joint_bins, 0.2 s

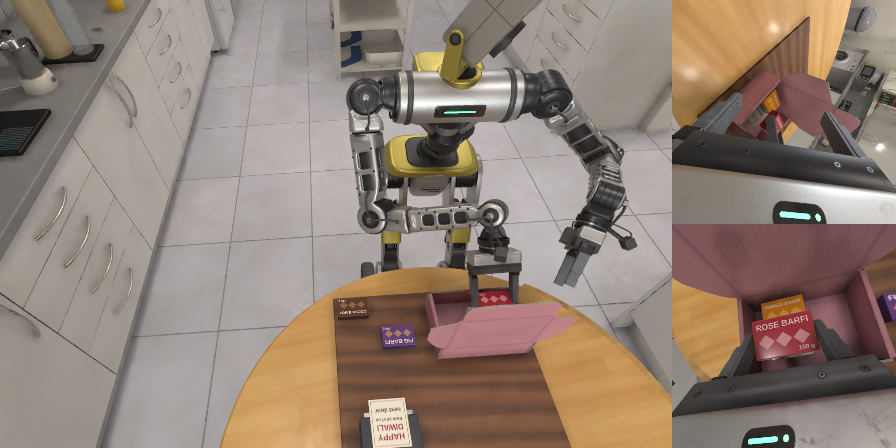R joints 36 -3 -63 98 -5 -95 -122, 458 74 859, 67 5 -74, 8 -100 0, 79. L joints -3 48 -2 130 53 -57 -90, 442 220 921, 69 -44 -57, 48 -30 82, 110. Torso joints 390. Base. Camera 901 -267 1702, -63 -3 -78, -1 100 -3

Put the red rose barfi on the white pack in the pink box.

124 130 124 122 125 137 132 174 128 128 128 128 128 128 128 255 128 128 128 128
